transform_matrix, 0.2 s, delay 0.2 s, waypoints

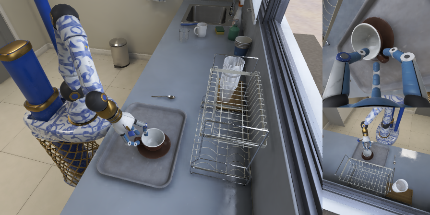R 433 -128 988, 45 19 -87, -82 -29 -49, 38, tips 0 -27 147, 23 14 146, -24 14 147. Camera 671 -597 1660, -20 68 -70, 97 26 -3
matrix: 0.344 -0.821 0.455 0.433 -0.939 -0.289 0.188 -0.128 -0.023 -0.492 -0.871 0.988; gripper: 0.038; thumb: 0.000 -0.027 0.147; index: 0.023 0.014 0.146; middle: -0.024 0.014 0.147

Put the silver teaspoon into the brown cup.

matrix: 0.342 -0.815 0.468 0.427 -0.940 -0.291 0.180 -0.130 -0.011 -0.501 -0.865 1.012; gripper: 0.039; index: 0.024 0.014 0.146
